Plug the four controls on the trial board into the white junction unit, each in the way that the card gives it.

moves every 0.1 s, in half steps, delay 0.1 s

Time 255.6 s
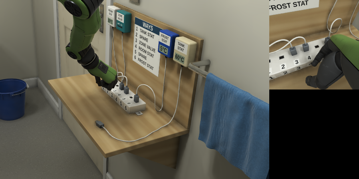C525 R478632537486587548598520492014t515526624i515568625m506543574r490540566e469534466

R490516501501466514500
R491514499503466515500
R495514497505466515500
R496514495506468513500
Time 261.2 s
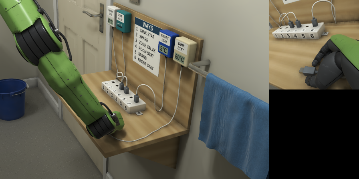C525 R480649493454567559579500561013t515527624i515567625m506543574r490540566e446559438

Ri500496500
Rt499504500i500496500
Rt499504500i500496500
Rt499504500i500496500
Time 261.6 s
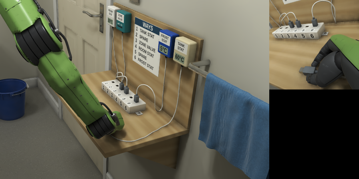C525 R480649493454567559579500561007t515531625i515563625m506543574r490540566e446559438

Rt500501500i500499500
Rt500505498i501495498m500501499r500500499
Rt501510497i502490497m500500497r500500497
Rt500508498i501493498
Rt500506499i500495499m500500497r500500497
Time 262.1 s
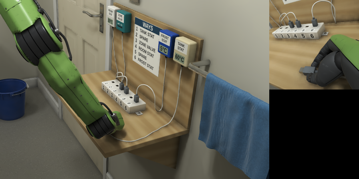C525 R480649493454567559579500561005t516533624i516561625m506544572r490540564e446559438

R499492502502498501500m500500497r500500497
R500484500502496504500t500505498m500500497
R501474498505496508500m500500497r500500497
R500470500508494510500
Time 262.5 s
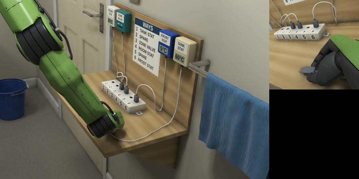C525 R480646493452565559578501563005t515533624i515562625m507544569r490540561e448557437

R504468509506490501500m500500497r500501498
R509470519502486492500
R510480529497484482500
R510488534494484475500
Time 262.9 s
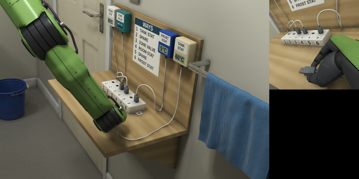C525 R481640496448564556572498569005t515533624i515562625m507544566r490541559e452553437

R510490534493484473500
R508490530494484475500
R507492523495488481500
R504496516497492485500
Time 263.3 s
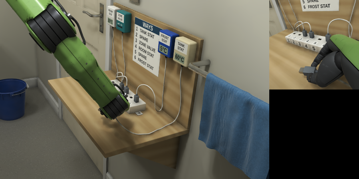C525 R483639502455576547562489578005t515533624i515562625m507544566r490541559e456549438

R503498511498494492500
R500498504499498497500
hold
hold
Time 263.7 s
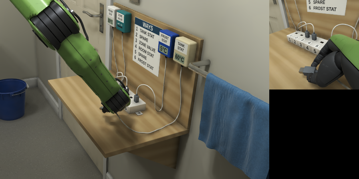C525 R484638504457579545559487580005t515533624i515562625m507544566r490541559e456548438

R500500500 B500500501
B500500510
B500500527
B500500545
R500498504 B500500557
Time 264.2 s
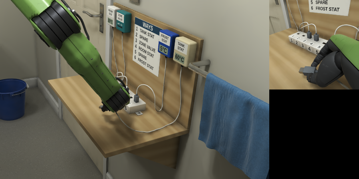C525 R482638510455578543555486583005t515533624i515562625m507544566r490541559e458548445

B500500562
R499500502 B500500558
R498500499 B500500547
B500500530
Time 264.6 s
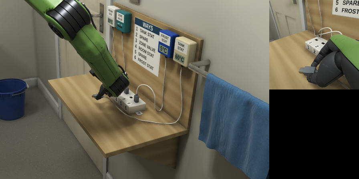C525 R473638533448579534539487591005t515533624i515562625m507544566r490541559e461548464

B500500512
R502500497
hold
hold
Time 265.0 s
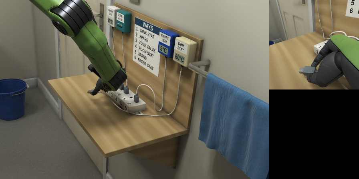C525 R470638537447579532536487592005t515533624i515562625m507544566r490541559e461548466

hold
R499500502501500498500t502505499m500501500r500501499
R499498509501494491500
R499496518501490482500
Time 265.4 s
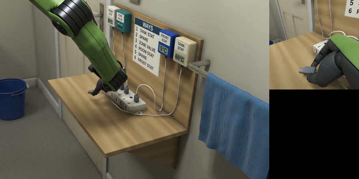C525 R470638537448579532535486592005t516533624i515562625m507544566r490542558e461548466

R498496527503486476500
R498494531503484472500
R499492534504482470500t499505499i501494498
R499490534505482468500
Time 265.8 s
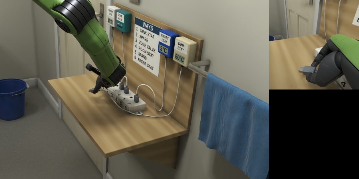C525 R471637543460587528521479595005t517533624i515562625m507544566r490542558e463546468

R499490534505482468500
R499488534503482467500
R499486534502482469500
R500484532502482469500
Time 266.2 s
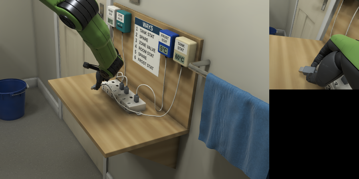C525 R471636550478594527502473596006t516532624i516561625m507544566r490542558e466543471

R500484532502482469500
R500482532503480467500
R500480532502482469500
R500478532500482468500
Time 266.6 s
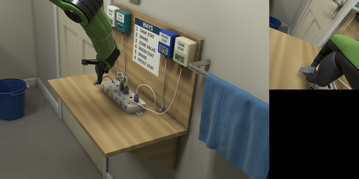C525 R472632557497596526482474595006t516532624i516561625m507544566r490542558e468539474

R499478530500482468500
R500480528500484468500
R502482524499486467500
R506484522499486467500
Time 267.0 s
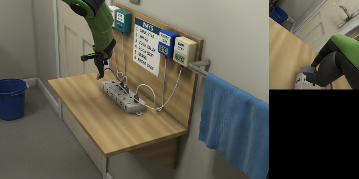C525 R473628564517595527464480591006t516532624i516561625m507544566r490542558e470536477

R509490519500488465500
R513494517500488465500
R513496513500490465500
R516500512499490467500
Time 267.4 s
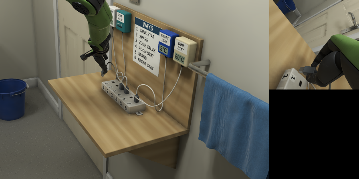C525 R476625568539587529452492587006t516532624i516561625m507544566r490542558e470537478

R514506508499492469500
R512512507500494477500
R507520504503496488500
R503528499505498496500
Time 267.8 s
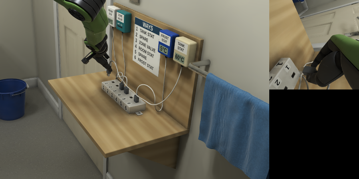C525 R480627570554578532447502585006t516532624i516561625m507544566r490542558e467543477

R499528497
R498522499503500499500
hold
hold
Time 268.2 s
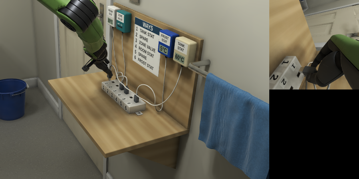C525 R480632569555576534447501585006t516532624i516561625m507544566r490542558e463549476

R500500500
hold
hold
R499504502499504495500
R500506504496508491500
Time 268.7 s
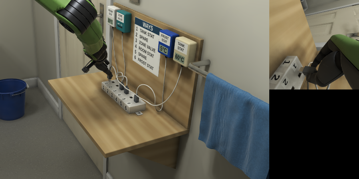C525 R480632570556576533447502585006t516532624i516561625m507544566r490542558e462550476

R505506508498506492500
R512504507
R518502506
R517500507503500499500
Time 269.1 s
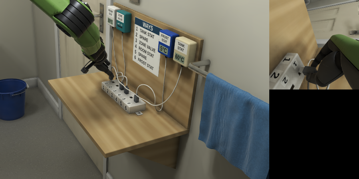C525 R482633571560574531450504586006t516532624i516561625m507544566r490542558e461552477

R509500505
hold
R500502500
R500504500
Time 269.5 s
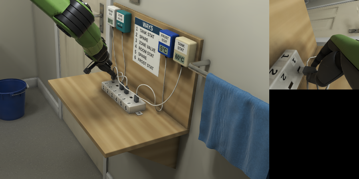C525 R484634571560573532450504586006t516532624i516561625m507544566r490542558e460553478

R499506502
R500508500500500500500
R498508499
R498508499
